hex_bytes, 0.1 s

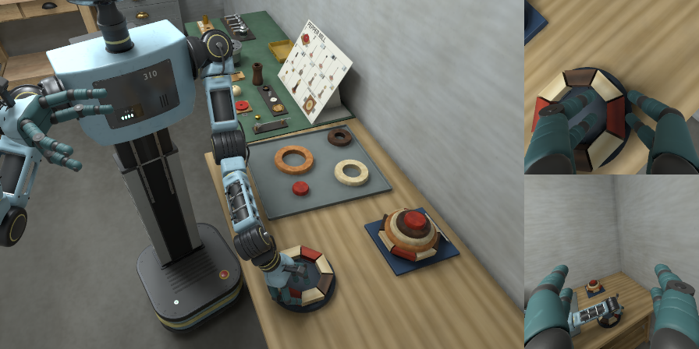R -298 377 473, 99 7 -13, -14 11 -98, 112, tips 19 -66 131, 19 66 131, -19 66 131, -19 -66 131. L 74 912 448, 51 86 -11, -44 14 -89, 40, tips 19 29 131, 19 -28 131, -19 -28 131, -19 28 131. Base. Camera 984, -1 72 69, 100 2 0

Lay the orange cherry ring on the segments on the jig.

8008008008008008000008008008008008008008008008008008008007916E07EC7F37B17DEA0C800800800800800800800800800800800800800800800
